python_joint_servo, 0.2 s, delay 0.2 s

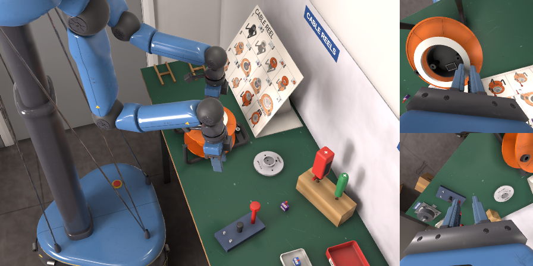R joints 32 -5 118 0 -105 0, 372 -401 215, 12 -8 -99, 54 84 0, 30. L joints -40 23 68 0 -92 10, 455 -105 138, -1 0 -100, 50 86 0, 14. Torso joints 845. Base. Camera 20 -1293 1496, 20 61 -77, 95 -31 0
right.servo_j([0.567, -0.083, 2.062, 0.000, -1.831, -0.001])
right.gripper.move(0.030)
left.servo_j([-0.705, 0.404, 1.194, 0.006, -1.606, 0.178])
left.gripper.move(0.014)
torso.move(0.845)
base.move(0.000, 0.000, 0.000)

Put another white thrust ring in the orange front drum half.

left.servo_j([-0.709, 0.396, 1.181, 0.002, -1.577, 0.182])
left.gripper.move(0.008)
